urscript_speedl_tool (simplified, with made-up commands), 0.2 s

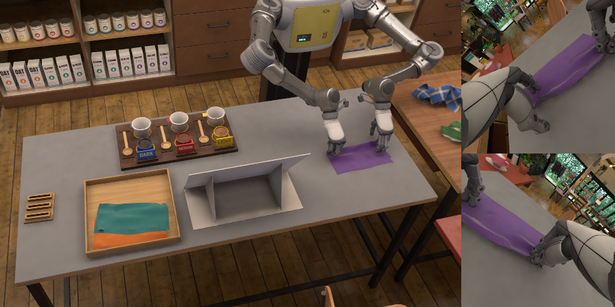R 478 1393 1288, 2 100 -8, 25 -8 -96, 0, tips 17 43 136, 26 55 136, 7 55 136, -11 47 60. L 662 1390 1354, -1 100 4, -20 -4 98, 75, tips 11 -5 134, 25 -96 136, 7 -96 135, -11 -43 71. Base. Camera 2231, 3 74 67, 100 -3 0

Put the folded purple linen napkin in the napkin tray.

right: speedl(in_tool([0.000, 0.000, 0.000, 0.00, 0.00, 0.00]), a=5)
right: rq_move(255)
right: set_thumb([0.000, 0.000, 0.000])
right: set_index([0.000, 0.000, 0.000])
right: set_middle([0.000, 0.000, 0.000])
right: set_ring([0.000, 0.000, 0.000])
left: speedl(in_tool([-0.001, 0.004, 0.000, 0.00, 0.00, 0.00]), a=5)
left: rq_move(71)
left: set_thumb([0.000, 0.000, 0.000])
left: set_index([0.000, 0.000, 0.000])
left: set_middle([0.000, 0.000, 0.000])
left: set_ring([0.000, 0.000, 0.000])
set_base([0.000, 0.000, 0.00])
